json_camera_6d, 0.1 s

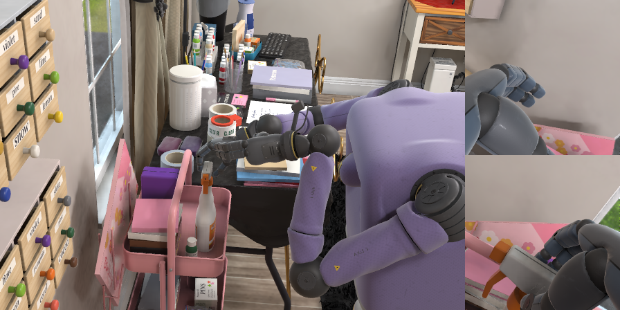R -64 39 1687, -42 85 32, -90 -42 -9, 31, tips 17 18 105, 26 64 107, 7 64 107. L 16 -27 1381, -52 -7 85, 82 -31 47, 83, tips 17 11 104, 26 -92 107, 7 -92 107. Camera 1817, 5 -87 -50
{"right": {"position": [-0.064, 0.039, 1.687], "rotation": [-0.054, 0.327, -0.944, -0.904, -0.418, -0.093], "gripper": 0.031, "thumb": [0.017, 0.018, 0.105], "index": [0.026, 0.064, 0.107], "middle": [0.007, 0.064, 0.107]}, "left": {"position": [0.016, -0.027, 1.381], "rotation": [-0.235, -0.947, -0.220, 0.824, -0.314, 0.472], "gripper": 0.083, "thumb": [0.017, 0.011, 0.104], "index": [0.026, -0.092, 0.107], "middle": [0.007, -0.092, 0.107]}}

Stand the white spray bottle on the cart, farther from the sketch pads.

{"right": {"position": [-0.063, 0.038, 1.686], "rotation": [-0.054, 0.327, -0.944, -0.904, -0.418, -0.093], "gripper": 0.033, "thumb": [0.017, 0.016, 0.106], "index": [0.026, 0.065, 0.107], "middle": [0.007, 0.065, 0.107]}, "left": {"position": [0.016, -0.027, 1.381], "rotation": [-0.234, -0.947, -0.221, 0.824, -0.314, 0.472], "gripper": 0.083, "thumb": [0.017, 0.011, 0.104], "index": [0.026, -0.092, 0.107], "middle": [0.007, -0.092, 0.107]}}
